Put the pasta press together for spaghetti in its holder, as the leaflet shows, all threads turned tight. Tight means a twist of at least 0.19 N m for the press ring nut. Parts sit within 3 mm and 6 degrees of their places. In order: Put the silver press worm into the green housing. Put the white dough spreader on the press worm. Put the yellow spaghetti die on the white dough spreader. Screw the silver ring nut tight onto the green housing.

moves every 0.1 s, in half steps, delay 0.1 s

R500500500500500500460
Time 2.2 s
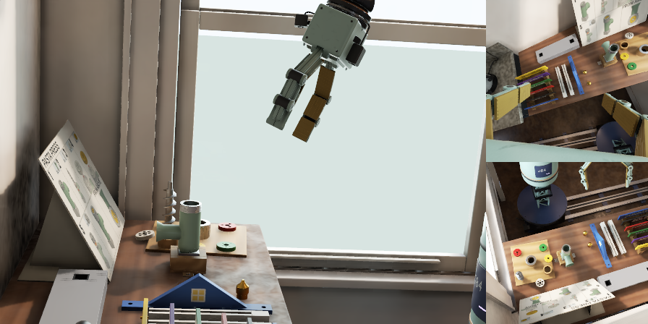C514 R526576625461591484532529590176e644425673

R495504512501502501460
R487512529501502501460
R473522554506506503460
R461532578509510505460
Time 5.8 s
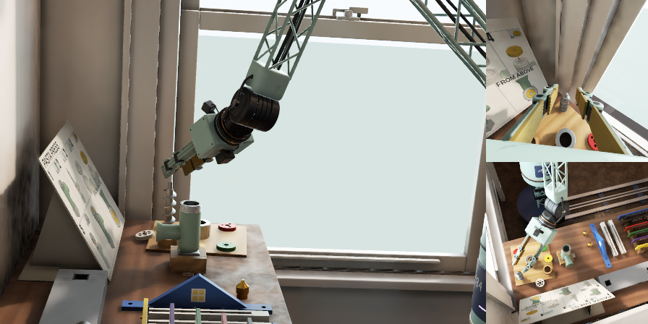C514 R467628743449559563578500563050e559471689

R481532521
R485530519
R488524516
R493512510
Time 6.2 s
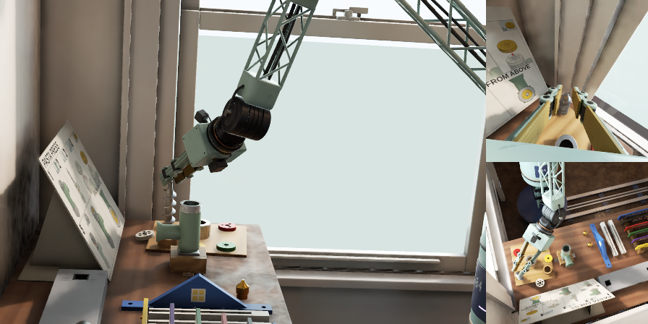C514 R464634747449559563578500563029e554476691

hold
hold
R501498499500500500471
hold
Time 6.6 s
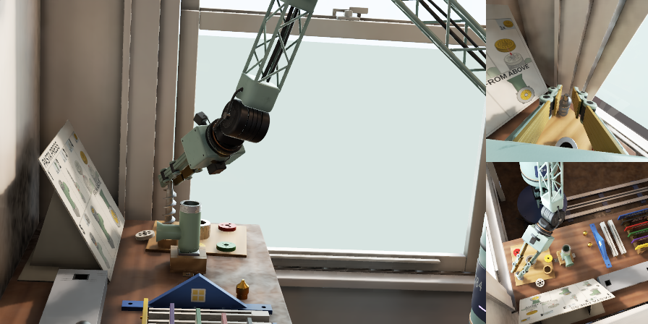C514 R464634747449559563578500563027e554476692

hold
hold
hold
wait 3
R500482497
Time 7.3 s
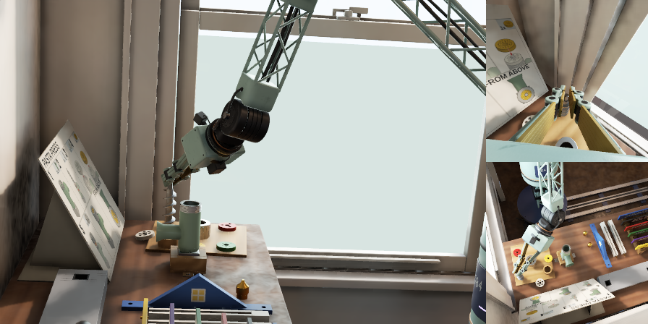C514 R463634747449559563578500563011e554476692

R502460491500498500500
R508438467500496500500
R516430441500492500500
R520434418500490500500
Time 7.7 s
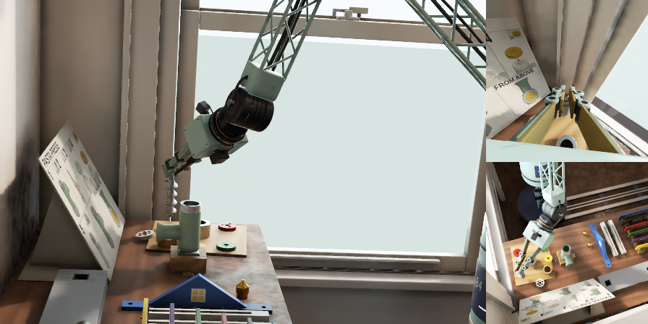C514 R465624741447558561575500566011e562468688

R524440411500488500500
R522444407500486500500
R522444407500486500500
R524444405499484499500
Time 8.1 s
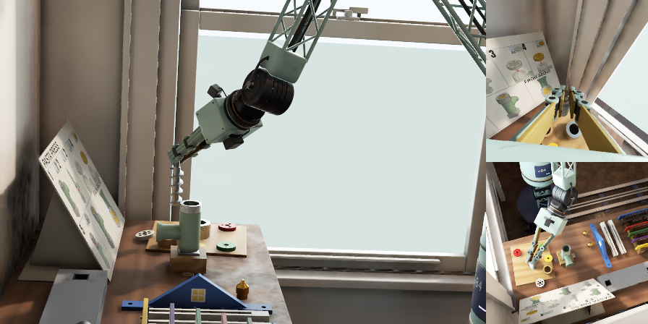C514 R470611722441558556569500573011e574457679

R522444407499484499500
R525442407499484499500
R522442407500484500500
R522444407500484500500
